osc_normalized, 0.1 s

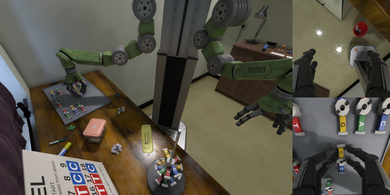R 256 -597 22, 3 4 -100, -87 50 0, 29, tips 19 -23 146, 18 23 146, -18 23 146, -18 -23 146. L 358 389 156, 0 0 -100, 0 -100 0, 126, tips 18 74 147, 18 -74 147, -18 -74 147, -18 74 147. Base. Camera 840 27 579, -76 -19 -63, -27 96 3

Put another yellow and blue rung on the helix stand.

[0.000, 0.000, 0.000, 0.000, 0.000, 0.000, 0.68, 0.000, 0.000, 0.000, 0.000, 0.000, 0.000, 0.000, 0.000, 0.000, 0.000, 0.000, 0.000, 0.000, 0.000, 0.000, 0.000, 0.000, 0.000, -1.00, 0.000, 0.000, 0.000, 0.000, 0.000, 0.000, 0.000, 0.000, 0.000, 0.000, 0.000, 0.000, 0.000, 0.000, 0.000]
